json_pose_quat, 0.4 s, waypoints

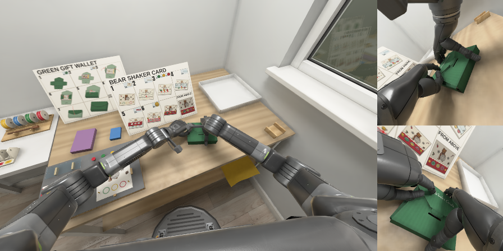R 504 -146 814, 0 0 -100, 100 -7 0, 96, tips 15 -29 112, 21 122 113, 4 123 115, -12 123 111, -29 119 91. L 508 -44 816, 26 -26 -93, -64 67 -37, 0, tips 33 -78 94, 29 -111 121, 5 -40 64, -10 -37 58, -22 -37 54. Base. Head -7 50. Camera 73 -9 1429, 62 -7 -78, -12 -99 0
{"right": {"position": [0.504, -0.146, 0.814], "rotation": [0.002, 0.732, 0.681, -0.001], "gripper": 0.096, "thumb": [0.015, -0.029, 0.112], "index": [0.021, 0.122, 0.113], "middle": [0.004, 0.123, 0.115], "ring": [-0.012, 0.123, 0.111], "little": [-0.029, 0.119, 0.091]}, "left": {"position": [0.508, -0.044, 0.816], "rotation": [0.071, -0.366, 0.912, -0.174], "gripper": 0.000, "thumb": [0.033, -0.078, 0.094], "index": [0.029, -0.111, 0.121], "middle": [0.005, -0.040, 0.064], "ring": [-0.010, -0.037, 0.058], "little": [-0.022, -0.037, 0.054]}, "base": [0.000, 0.000, 0.000], "head": [-0.115, 0.879]}

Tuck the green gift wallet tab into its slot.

{"right": {"position": [0.504, -0.146, 0.817], "thumb": [0.015, -0.026, 0.114], "index": [0.021, 0.120, 0.115], "middle": [0.004, 0.121, 0.116], "ring": [-0.012, 0.118, 0.115], "little": [-0.029, 0.114, 0.094]}, "left": {"rotation": [0.071, -0.366, 0.912, -0.173], "index": [0.029, -0.110, 0.121], "ring": [-0.010, -0.038, 0.058]}}
